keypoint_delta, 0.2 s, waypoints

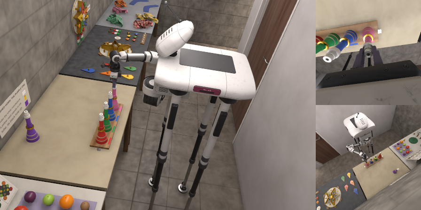R -171 1073 1478, 0 100 0, 3 0 100, 23. Base. Camera 1301, 8 63 77, 99 -12 0

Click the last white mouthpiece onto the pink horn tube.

R500494500501500523499500477 B500500500
